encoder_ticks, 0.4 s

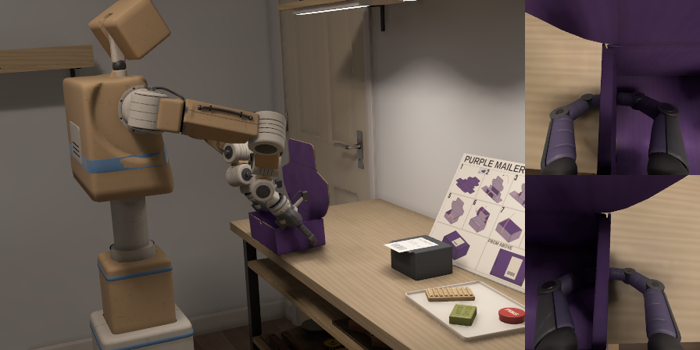R joints 78 14 -118 88 -48 -48 -111, 497 -164 863, 61 -5 -79, -4 -100 4, 4, tips 0 -21 129, 0 0 131. L joints 73 -3 -110 68 -54 -47 -113, 507 68 862, 62 5 -79, 3 -100 -4, 5, tips 0 11 129, 0 -10 129. Torso joints 586. Base. Camera -340 -1933 1458, 36 91 -19, 93 -37 -6
2935,2210,710,3045,1502,1503,785,4,0,-21,129,0,0,131,2875,2019,793,2825,1439,1519,759,5,0,11,129,0,-10,129,586,0,0,2048

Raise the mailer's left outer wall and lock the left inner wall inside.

2957,2241,674,2964,1604,1595,680,0,0,-8,122,0,-21,114,2860,1899,778,2561,1520,1636,634,0,0,5,125,0,2,122,586,0,0,2048
